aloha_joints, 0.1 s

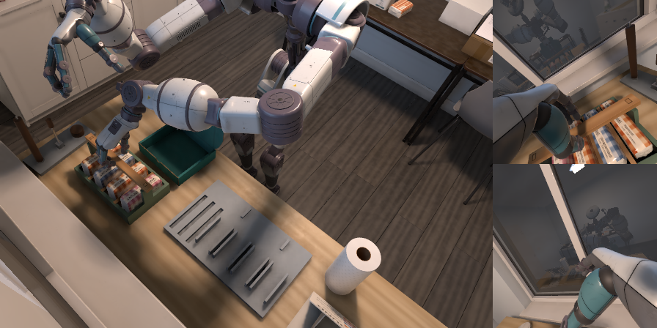R joints 81 18 -13 99 56 -82 56, 820 -56 590, 9 82 -56, 99 -2 13, 119, tips 21 -14 152, 30 130 154, 6 130 155. L joints 113 16 -105 91 54 -70 88, 780 -121 181, -2 -1 -100, -100 -1 2, 35, tips 21 -30 153, 34 -84 155, 9 -86 155. Torso joints 490. Camera 1156 614 1230, -51 -31 -81, -64 76 11
[1.966, 0.271, -1.827, 1.591, 0.934, -1.218, 1.533, 0.29, 0.021, -0.030, 0.153, 0.034, -0.084, 0.155, 0.009, -0.086, 0.155, 1.409, 0.316, -0.226, 1.730, 0.975, -1.438, 0.969, 1.00, 0.021, -0.014, 0.152, 0.030, 0.130, 0.154, 0.006, 0.130, 0.155, 0.490]

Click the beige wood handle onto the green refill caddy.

[1.965, 0.271, -1.827, 1.590, 0.934, -1.217, 1.533, 0.31, 0.021, -0.030, 0.154, 0.034, -0.087, 0.154, 0.009, -0.087, 0.154, 1.408, 0.316, -0.226, 1.730, 0.975, -1.438, 0.968, 1.00, 0.021, -0.014, 0.152, 0.030, 0.130, 0.154, 0.006, 0.130, 0.155, 0.490]
